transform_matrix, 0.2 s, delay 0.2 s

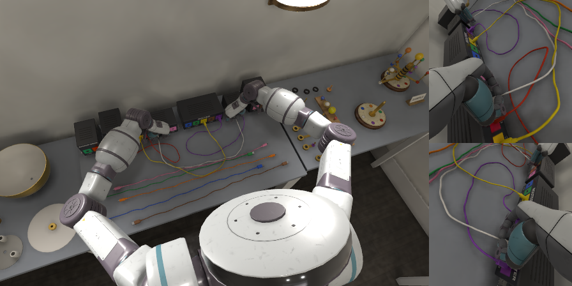R 757 -316 35, 13 -25 -96, 7 97 -24, 0, tips 23 48 133, 30 67 135, 9 56 79. L 756 127 36, 13 24 -96, -7 97 23, 0, tips 24 -49 133, 27 -69 136, 9 -55 80. Base. Camera 52 148 1269, 42 -21 -88, -33 -94 7
right matrix: -0.989 0.069 0.129 0.757 0.035 0.967 -0.252 -0.316 -0.142 -0.245 -0.959 0.035; gripper: 0.000; thumb: 0.023 0.048 0.133; index: 0.030 0.067 0.135; middle: 0.009 0.056 0.079
left matrix: -0.989 -0.074 0.129 0.756 -0.041 0.969 0.242 0.127 -0.143 0.234 -0.962 0.036; gripper: 0.000; thumb: 0.024 -0.049 0.133; index: 0.027 -0.069 0.136; middle: 0.009 -0.055 0.080
base: 0.000 0.000 0.000

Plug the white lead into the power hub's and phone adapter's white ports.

right matrix: -0.989 0.067 0.132 0.756 0.032 0.967 -0.253 -0.316 -0.144 -0.246 -0.959 0.035; gripper: 0.006; thumb: 0.024 0.040 0.133; index: 0.026 0.078 0.136; middle: 0.009 0.054 0.093
left matrix: -0.989 -0.074 0.130 0.755 -0.041 0.969 0.243 0.127 -0.144 0.235 -0.961 0.036; gripper: 0.006; thumb: 0.024 -0.039 0.133; index: 0.026 -0.077 0.136; middle: 0.009 -0.055 0.092
